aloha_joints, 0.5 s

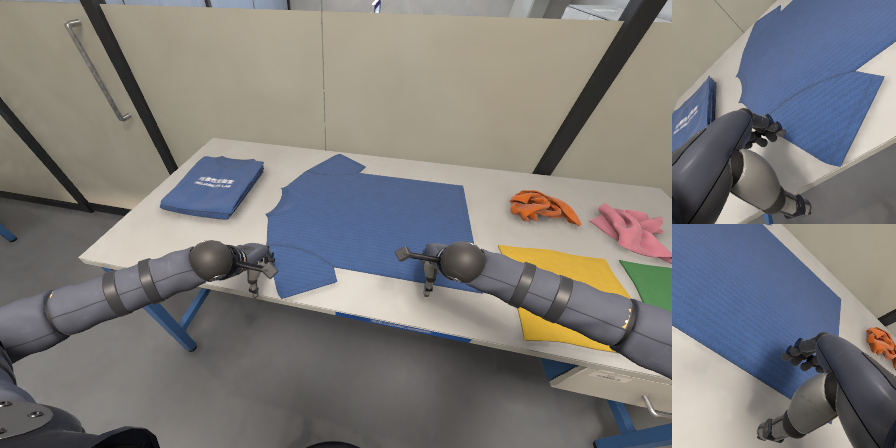R joints 63 37 -86 101 -149 68 -106, 569 -127 873, 0 0 -100, 100 0 0, 83, tips 15 -1 125, 21 96 126, 4 98 125, -12 97 122, -28 98 106. L joints 25 63 -48 119 29 -62 55, 478 283 873, 0 0 -100, -100 0 0, 83, tips 15 1 125, 21 -96 126, 4 -98 125, -12 -97 122, -28 -98 106. Torso joints 743. Base. Head 12 45. Camera 130 17 1457, 69 15 -71, 21 -98 0
[0.432, 1.097, -0.830, 2.081, 0.511, -1.085, 0.967, 0.87, 0.015, 0.001, 0.125, 0.021, -0.096, 0.126, 0.004, -0.098, 0.125, -0.012, -0.097, 0.122, -0.028, -0.098, 0.106, 1.103, 0.653, -1.504, 1.757, -2.601, 1.189, -1.852, 0.87, 0.015, -0.001, 0.125, 0.021, 0.096, 0.126, 0.004, 0.098, 0.125, -0.012, 0.097, 0.122, -0.028, 0.098, 0.106, 0.743, 0.000, 0.000, 0.000, 0.210, 0.784]

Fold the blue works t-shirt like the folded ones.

[0.460, 0.974, -0.860, 2.027, 0.446, -1.140, 0.965, 0.70, 0.015, -0.006, 0.124, 0.021, -0.087, 0.125, 0.004, -0.088, 0.125, -0.012, -0.087, 0.122, -0.027, -0.091, 0.109, 1.103, 0.757, -1.501, 1.637, -2.530, 1.001, -1.991, 0.70, 0.015, 0.006, 0.124, 0.021, 0.087, 0.125, 0.004, 0.088, 0.125, -0.012, 0.087, 0.122, -0.028, 0.090, 0.109, 0.743, 0.000, 0.000, 0.000, 0.211, 0.784]
